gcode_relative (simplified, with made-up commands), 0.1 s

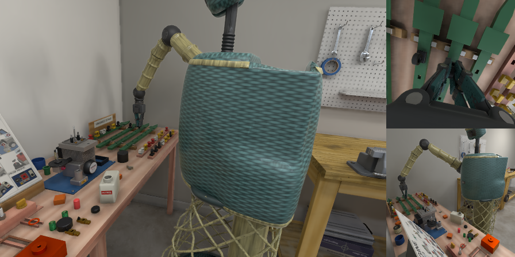R 785 -463 81, 0 -1 -100, -98 -21 0, 9. Base. Camera -151 749 529, 36 -88 -29, -91 -40 7

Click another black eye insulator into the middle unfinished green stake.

G91 G1 X0.0 Y0.2 Z-2.0 A0.0 B0.0 C0.0 S0.4
